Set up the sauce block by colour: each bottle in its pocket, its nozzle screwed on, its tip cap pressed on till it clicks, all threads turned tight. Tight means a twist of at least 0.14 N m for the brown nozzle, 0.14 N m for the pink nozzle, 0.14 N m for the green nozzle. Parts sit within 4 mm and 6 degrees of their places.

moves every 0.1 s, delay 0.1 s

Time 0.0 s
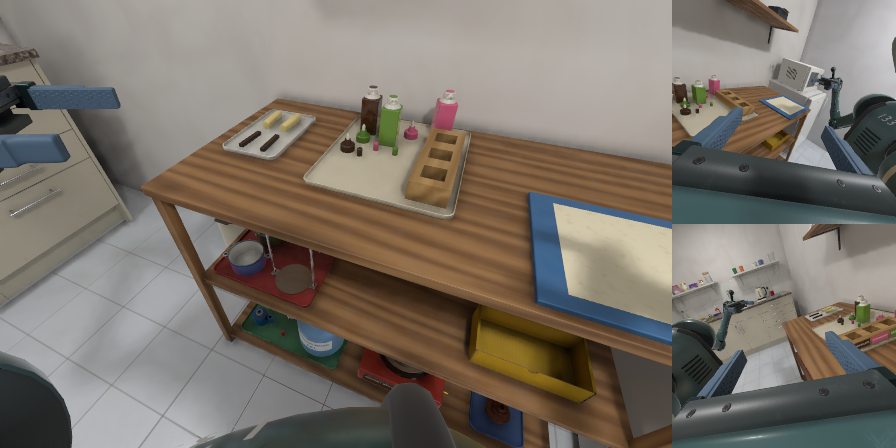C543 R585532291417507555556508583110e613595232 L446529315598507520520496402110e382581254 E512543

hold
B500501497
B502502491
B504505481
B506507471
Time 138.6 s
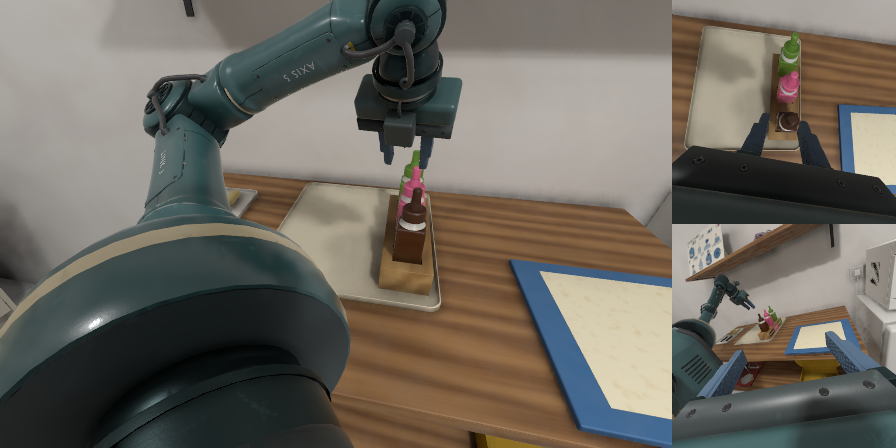C534 R604536205487507599599508512110e578599146 L526542353520584551593499464040e452528350 E561534

L485497493500500501500
L486497494
L486497494e490501496
L487497494e486498494
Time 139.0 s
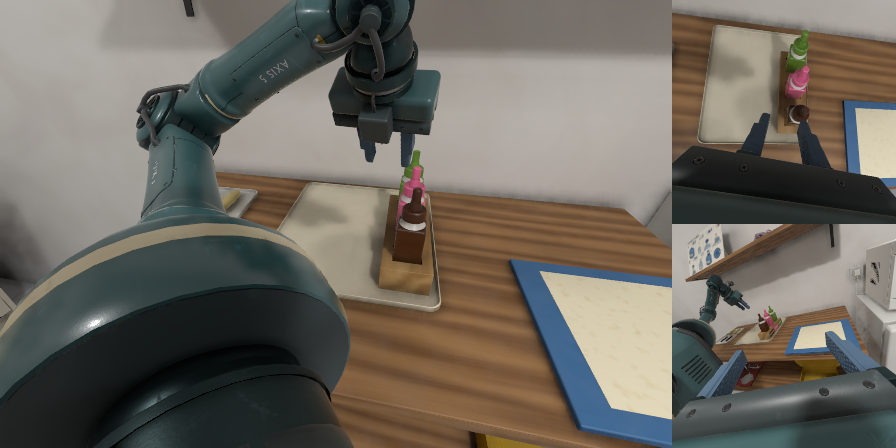C534 R604536205487507599599508512110e578599146 L520541350520584551593500464040e449531349 E561534

L487497494e486497493
L488497495e489498494
L493498497e493501498
Le499499499
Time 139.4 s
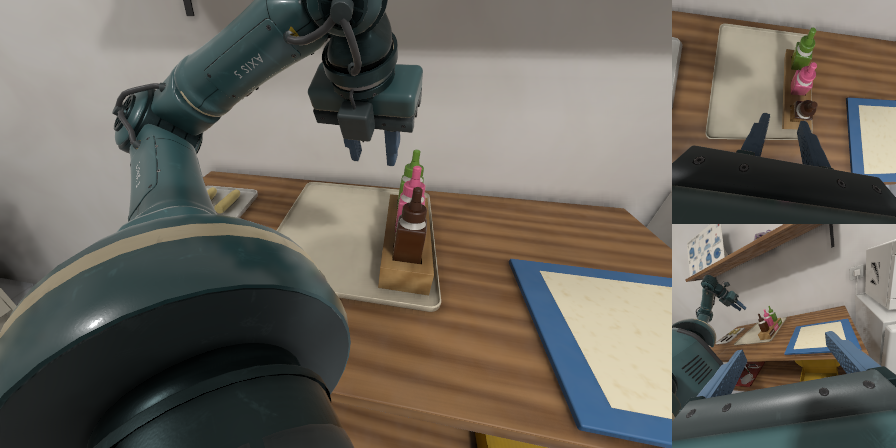C534 R604536205487507599599508512110e578599146 L514539348520584551593500464040e444530347 E561534

hold
L500500500
hold
hold
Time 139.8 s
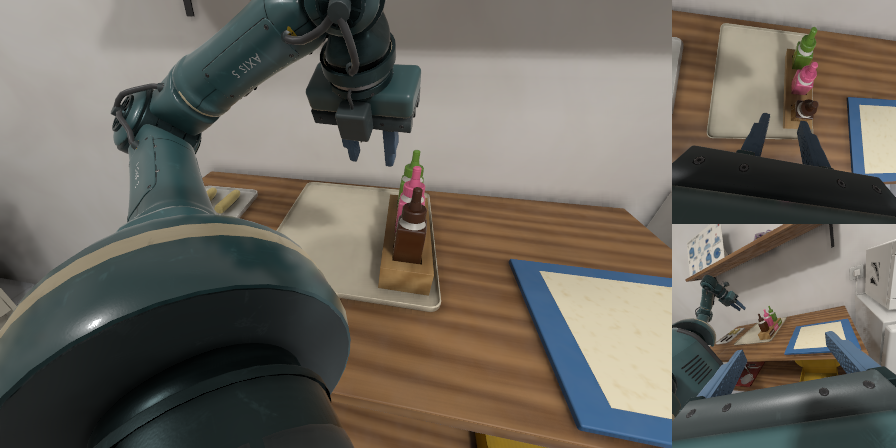C534 R604536205487507599599508512110e578599146 L514539348519584551593500464040e444530347 E561534

hold
hold
hold
hold
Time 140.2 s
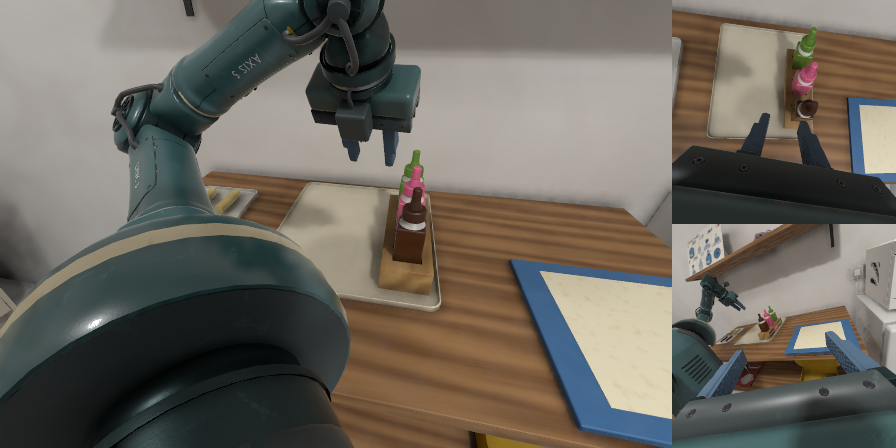C534 R604536205487507599599508512110e578599146 L514539348519584551593500464040e444530347 E561534

hold
hold
hold
hold
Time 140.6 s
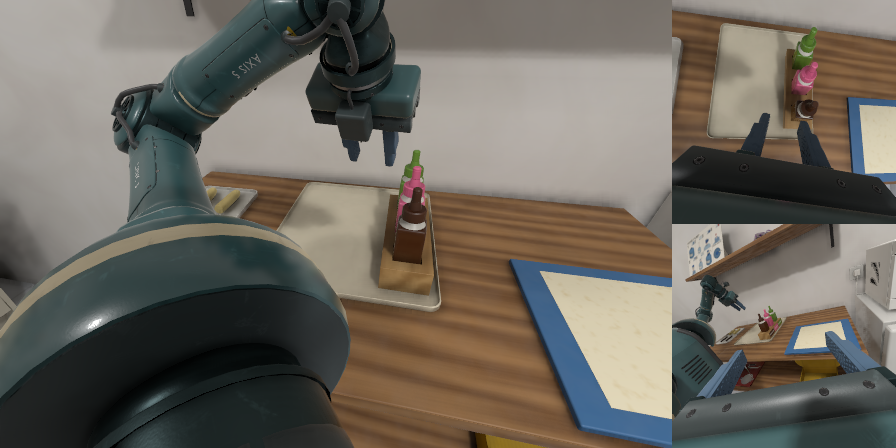C534 R604536205487507599599508512110e578599146 L514539348519584551593500464040e444530347 E561534

done
